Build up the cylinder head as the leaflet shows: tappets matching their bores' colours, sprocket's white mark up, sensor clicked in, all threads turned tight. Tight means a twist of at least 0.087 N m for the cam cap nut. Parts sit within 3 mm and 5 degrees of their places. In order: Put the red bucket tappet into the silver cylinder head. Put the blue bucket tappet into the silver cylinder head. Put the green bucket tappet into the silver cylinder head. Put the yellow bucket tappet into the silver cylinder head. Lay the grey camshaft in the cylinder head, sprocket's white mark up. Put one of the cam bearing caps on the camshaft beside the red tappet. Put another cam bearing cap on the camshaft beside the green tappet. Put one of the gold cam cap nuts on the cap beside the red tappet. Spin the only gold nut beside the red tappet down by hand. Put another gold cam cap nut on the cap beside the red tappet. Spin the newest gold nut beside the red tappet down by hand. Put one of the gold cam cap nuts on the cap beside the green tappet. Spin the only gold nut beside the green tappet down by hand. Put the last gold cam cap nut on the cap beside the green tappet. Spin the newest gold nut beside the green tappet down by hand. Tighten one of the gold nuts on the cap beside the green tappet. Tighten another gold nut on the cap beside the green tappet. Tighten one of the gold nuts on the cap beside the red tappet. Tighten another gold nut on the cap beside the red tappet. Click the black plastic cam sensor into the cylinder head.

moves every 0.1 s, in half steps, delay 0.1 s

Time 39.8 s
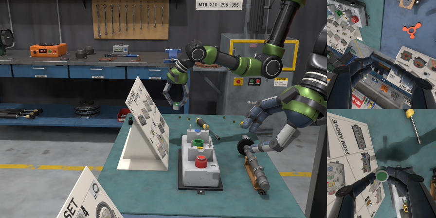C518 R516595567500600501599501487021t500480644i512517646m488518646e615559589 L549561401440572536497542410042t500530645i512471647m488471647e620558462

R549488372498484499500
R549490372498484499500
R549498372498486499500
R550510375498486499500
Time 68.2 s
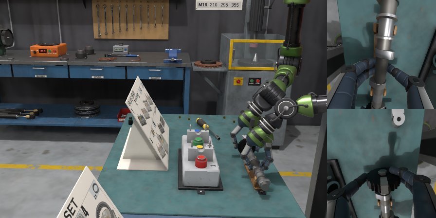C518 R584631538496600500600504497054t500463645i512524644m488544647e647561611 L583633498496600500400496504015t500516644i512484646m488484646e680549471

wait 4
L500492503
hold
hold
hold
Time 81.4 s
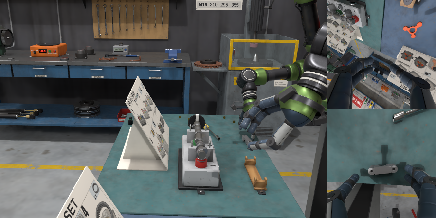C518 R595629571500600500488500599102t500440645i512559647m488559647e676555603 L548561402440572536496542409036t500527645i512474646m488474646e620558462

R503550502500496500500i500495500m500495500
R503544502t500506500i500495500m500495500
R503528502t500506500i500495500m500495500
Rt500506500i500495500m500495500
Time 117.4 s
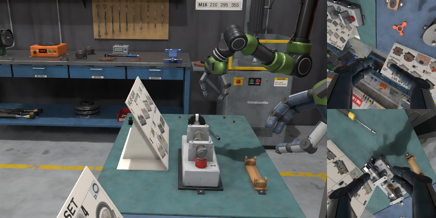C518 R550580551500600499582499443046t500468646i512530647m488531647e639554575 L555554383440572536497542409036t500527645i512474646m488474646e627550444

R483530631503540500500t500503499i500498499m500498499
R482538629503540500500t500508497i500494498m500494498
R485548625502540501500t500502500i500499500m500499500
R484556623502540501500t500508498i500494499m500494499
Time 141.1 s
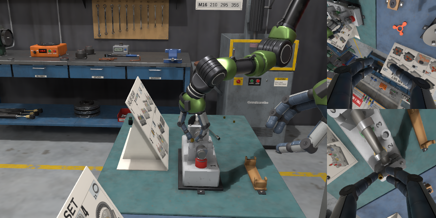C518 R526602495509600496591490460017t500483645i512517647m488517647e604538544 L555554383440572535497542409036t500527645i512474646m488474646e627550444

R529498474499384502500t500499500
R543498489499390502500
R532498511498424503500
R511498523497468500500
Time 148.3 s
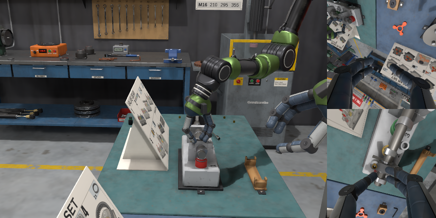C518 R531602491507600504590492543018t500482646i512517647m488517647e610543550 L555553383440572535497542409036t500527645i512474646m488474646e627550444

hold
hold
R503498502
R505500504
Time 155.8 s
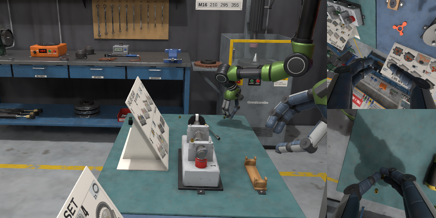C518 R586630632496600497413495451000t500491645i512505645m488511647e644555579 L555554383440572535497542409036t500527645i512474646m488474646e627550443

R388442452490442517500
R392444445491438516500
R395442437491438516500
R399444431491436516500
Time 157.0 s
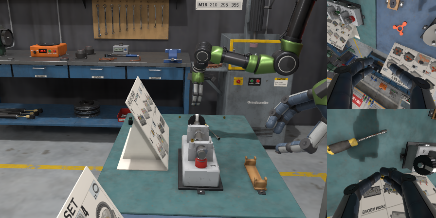C518 R536602590493596474515475404000t500491645i512505645m488511647e629553580 L555554383440572535497542409036t500527645i512474646m488474646e627550443

R459458378500426510500
R465464375503424510500
R473468371503424510500
R483472368506422509500
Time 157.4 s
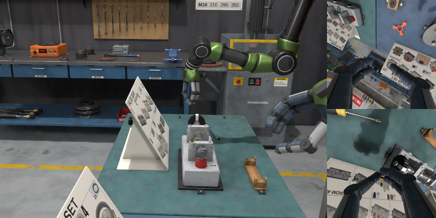C518 R529595568500596474557478421000t500491645i512505645m488511647e624552577 L555554383440572535497542409036t500527645i512474646m488474646e627550443

R490474366506422509500
R498480364506422509500
R505484365506424509500
R513488365508424509500
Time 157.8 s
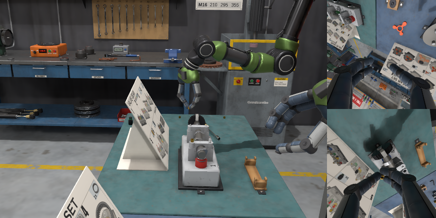C518 R527591545507598480588485455000t500491645i512505645m488511647e621551572 L555554383440572535497542409036t500527645i512474646m488474646e627550443

R520494365510424510500
R527498366509422512500
R533502368509424512500
R539504370508426513500
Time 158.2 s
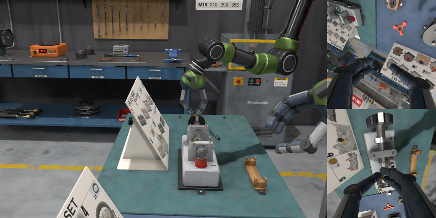C518 R530590521508599490600492499000t500491645i512505645m488511647e619550565 L555554383440572535497542409036t500527645i512474646m488474646e627550444

R541510376509430514500
R543516388508436513500
R536528415506450512500
R527536443504466508500
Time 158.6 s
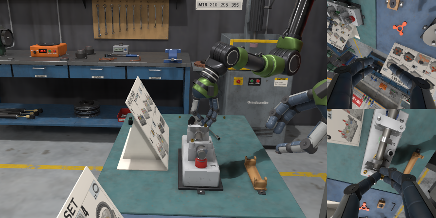C518 R537592499503600499592498540000t500491645i512505645m488511647e620549559 L555554383440572535497542409036t500527645i512474646m488474646e627550444

R516530472502482504500
Rm500492497
hold
R502500501497500500500
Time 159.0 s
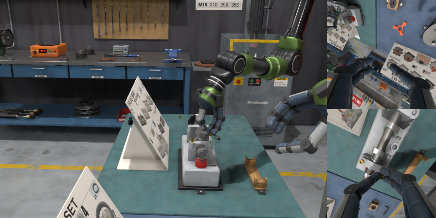C518 R540597494500600501587499550000t500491645i512505645m488510647e621549558 L555554383440572535497542409036t500527645i512474646m488474646e627550444

hold
hold
R502506504
R502516504
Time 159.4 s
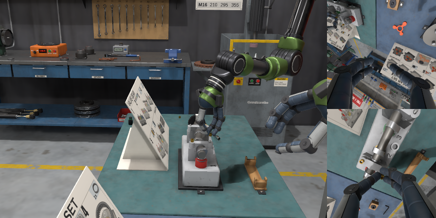C518 R540597494500600500587500550000t500491646i512505645m488510647e621549558 L555554383440572535497542409036t500527645i512474646m488474646e627550444

R504522505
R503522502
R503516502
R502510501
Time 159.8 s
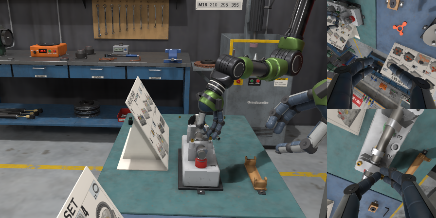C518 R540601494500600500587500550000t500491646i512505645m488510647e622549558 L555554383440572535497542409036t500527645i512474646m488474646e627550444

R502506501
R502504501500502500500
R503504502500516500500
R503502502500536500500
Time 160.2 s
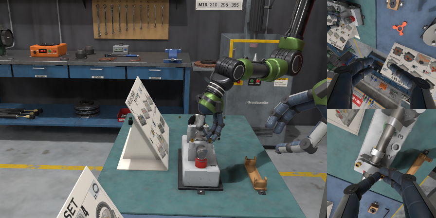C518 R540602494500600500587500549000t500490646i512505645m488510647e622549558 L555554383440572535497542409036t500527645i512474646m488474646e627550444

R505500504500568500500
R506500502500596500500
R509500502500616500500
R507500500502626501500
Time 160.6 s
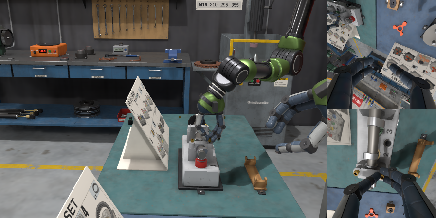C518 R540602495501600499600499509000t500490646i512505645m488510647e621549556 L555554383440572535497542409036t500527645i512474646m488474646e627550444

R508500499502630501500
R507500498502630501500
R507498498503630500500
R505498496503624500500
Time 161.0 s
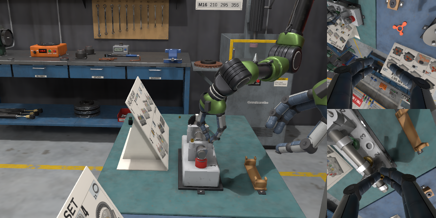C518 R541602494500600499577499437000t500490646i512505645m488509647e616544547 L555554383440572535497542409036t500527645i512474646m488474646e627550444

R505498496501608498500
R504498498501584498500
R502496497501552498500
R501496496
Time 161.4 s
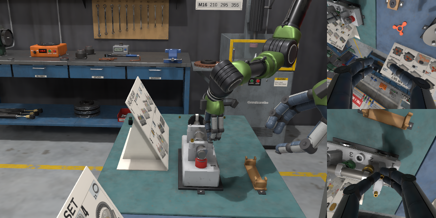C518 R542602494500600500527500404001t500489646i512505645m488509647e608537539 L555554383440572535497542409036t500527645i512474646m488474646e627550444

R501494496
Rm500495498
hold
R500496497m500496498
hold
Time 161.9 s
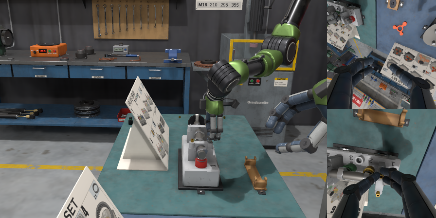C518 R542602493500600500520500402001t500488646i512505645m488508647e606535537 L555554383440572535497542409036t500527645i512474646m488474646e627550444

hold
R502500501t500503499m500498499
R502502504t500501500m500500501
Rt500499500i500502500m500502500
R506500502497496500500t500497500i500503500m500503500
R521500498490474497500t500496499i500505500m500504499
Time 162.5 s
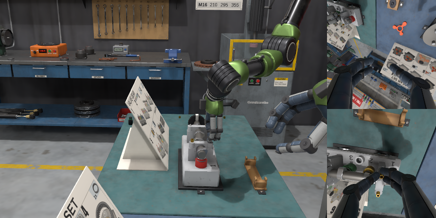C518 R542602493500600500521500402003t500488647i512505645m488510647e606535537 L555554383440572535497542409036t500527645i512474646m488474646e627550444

R536498495482448494500t500493500i500509501m500507500
R536498502485428494500t500494499i500509501
R520498510492418497500t500497499
R493498520498408499500t500500499
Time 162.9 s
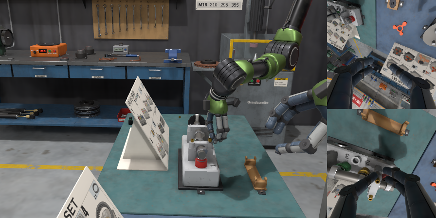C518 R546602492504600493544492410016t500481646i512513646m488515647e612541543 L555554383440572536497542409036t500527645i512474646m488474646e627550444

R470500520500396500500
R461500509499388502500t500501500i500501500
R466500489499386502500
R485498474499386502500
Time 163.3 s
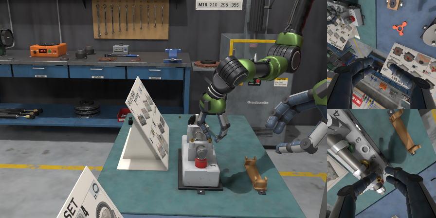C518 R543602495508600496587491451018t500481645i512516646m488517647e616545549 L555554383440572536497542409036t500527645i512474646m488474646e627550444

R507496468499386502500
R530498480499386502500
R541498495499392502500
R530498513497424500500
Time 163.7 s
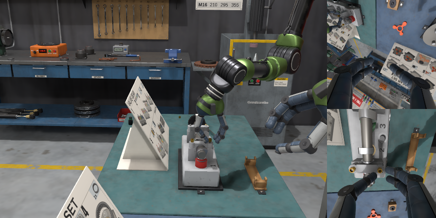C518 R542602490509600502598491518018t500482645i512517646m488517647e618546552 L555554383440572536497542409036t500527645i512474646m488474646e627550444

R511498523497466500500
R493500517498526499500
R486500505500574500500
R485500504500604500500
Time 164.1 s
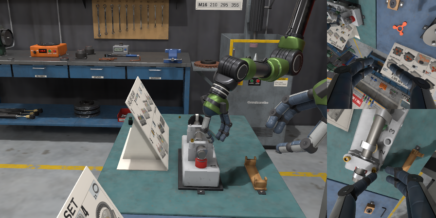C518 R545602492508600503589491545019t500481645i512517646m488517647e621549556 L555554383440572535497542409036t500527645i512474646m488474646e627550444

R490500507500614500500
R499500512500618500500t500502500
R507500510503618500500
R515500503503618500500t500504499
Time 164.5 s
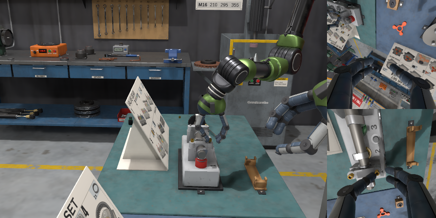C518 R543602492509600497598490483021t500479646i512517646m488517647e618546551 L555554383440572536497542409036t500527645i512474646m488474646e627550444

R518498496503612500500t500505499
R523498499502580501500t500506498
R521498508502536501500t500507498
R503498520502476501500t500508498
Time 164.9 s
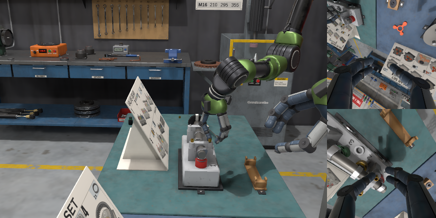C518 R545602493506600493568491427021t500479646i512517646m488517647e614543546 L555554384440572535497542409036t500527645i512474646m488474646e627550444

R479498522501428498500t500504499
R466498509501398498500t500499500
R466500492500388500500t500497501
R485498474499384502500t500497501
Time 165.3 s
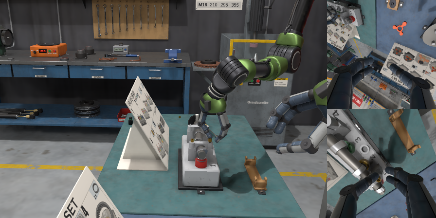C518 R543602495509600496587490451015t500485645i512517646m488517647e616545549 L555554383440572535497542409036t500527645i512474646m488474646e627550444

R505498469499384502500
R529498477498384503500
R541498495498392503500
R530498513498424503500
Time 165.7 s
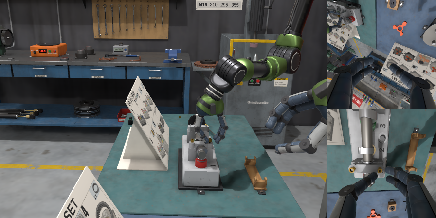C518 R542602490510600502598490518017t500482646i512517646m488517647e617546552 L555554383440572536497542409036t500527645i512474646m488474646e627550444

R512498524499468502500
R494500518498528499500
R486500505500574497500
R485500504501604498500
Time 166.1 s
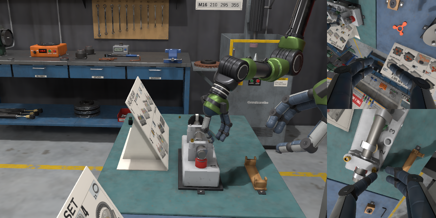C518 R545602492507600503589492544018t500482646i512517646m488517647e621549556 L555554383440572535497542409036t500527645i512474646m488474646e627550444

R490500507502614501500
R499500512502618501500
R506500512502618501500t500502499
R515498503501618498500
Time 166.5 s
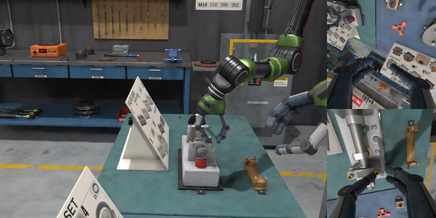C518 R543602492509600498598491483021t500479646i512517646m488517647e618546551 L555554383440572536497542409036t500527645i512474646m488474646e627550444

R519498494503612500500t500505498
R523498499503580500500t500506498
R524498508t500507498
R519498511t500507498
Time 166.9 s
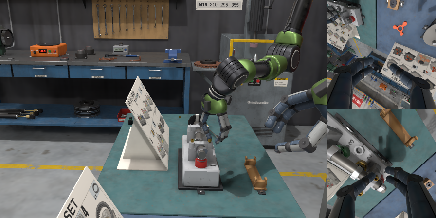C518 R545602492506600493568491427022t500478646i512517646m488517647e614543545 L555554384440572535497542409036t500527645i512474646m488474646e627550444

hold
Rt500499501
hold
hold
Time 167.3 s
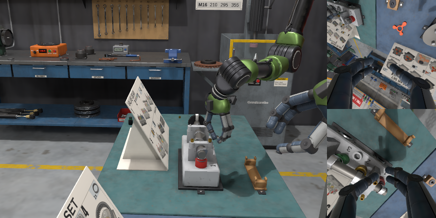C518 R547602493506600493564491424015t500485644i512517646m488517647e615544546 L555554383440572535497542409036t500527645i512474646m488474646e627550444

Rt500499500
Rt500499500
R503498500
R500498500
hold
